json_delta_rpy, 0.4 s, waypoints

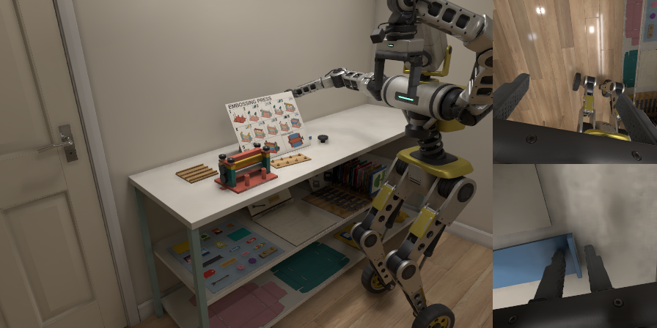R 256 -703 19, 0 -1 -100, 34 -94 1, 26. L 458 317 442, 0 0 -100, 0 -100 0, 110. Base. Camera 1109 1042 622, -30 -88 -38, -94 34 -5

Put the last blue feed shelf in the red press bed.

{"right": {"position": {"x": -0.1, "y": -0.2, "z": 0.1}, "grip": 0.00}, "left": {"position": {"x": 0.0, "y": -0.1, "z": 0.0}}}
